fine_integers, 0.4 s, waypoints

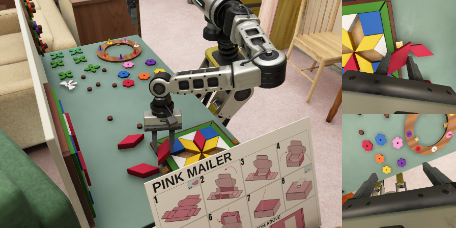R 360 -180 251, 0 0 -100, 0 -100 0, 110. L 382 483 88, 5 25 -97, 99 -16 1, 38. Base. Camera 516 1053 731, -20 -73 -65, -96 26 0
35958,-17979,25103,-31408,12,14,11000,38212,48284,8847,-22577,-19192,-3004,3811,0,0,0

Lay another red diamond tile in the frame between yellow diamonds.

35950,-17984,25103,-31414,12,2,11000,28218,52953,8758,-19311,-22090,-2584,0,1,3,1
